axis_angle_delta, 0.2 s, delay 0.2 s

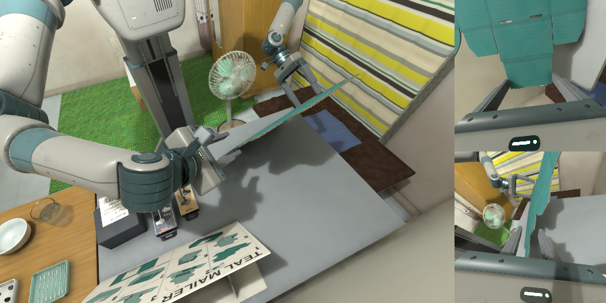R 645 -67 260, -31 76 -57, 88 1 -47, 44. L 553 375 125, 85 1 -53, -53 -1 -85, 117. Base. Camera 917 -241 661, -51 31 -80, 58 81 -6

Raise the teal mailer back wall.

right position: -1.3 6.5 -3.4; rotation: 0.32 0.92 -0.22 5.4
left position: 0.0 0.1 0.0; rotation: 0.70 -0.41 -0.59 0.3; gripper: 10.9
base: 0.0 0.0 0.0
